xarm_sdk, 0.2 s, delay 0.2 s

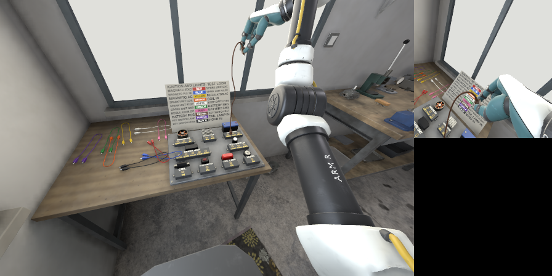R 641 -299 505, 17 33 -93, 91 30 27, 0, tips 20 36 125, 19 57 127, 7 45 63, -10 43 55, -22 42 50. Base. Camera 99 -10 594, 72 -20 -67, -25 -97 2
arm.set_servo_cartesian([641.3, -298.8, 505.2, 163.7, -14.3, 112.3])
arm.set_gripper_position(1)
arm.move_thumb(19.7, 36.1, 124.6)
arm.move_index(19.0, 57.1, 126.6)
arm.move_middle(6.9, 45.3, 63.0)
arm.move_ring(-10.5, 43.3, 55.4)
arm.move_little(-22.1, 41.9, 50.5)
base.move(0.0, 0.0, 0.0)

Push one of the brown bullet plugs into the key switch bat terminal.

arm.set_servo_cartesian([644.3, -283.9, 485.9, 169.9, -32.4, 96.6])
arm.set_gripper_position(0)
arm.move_thumb(21.7, 55.8, 116.8)
arm.move_index(19.6, 36.9, 118.4)
arm.move_ring(-10.7, 43.6, 54.9)
arm.move_little(-21.6, 41.7, 50.9)
base.move(-0.1, -0.1, 0.0)
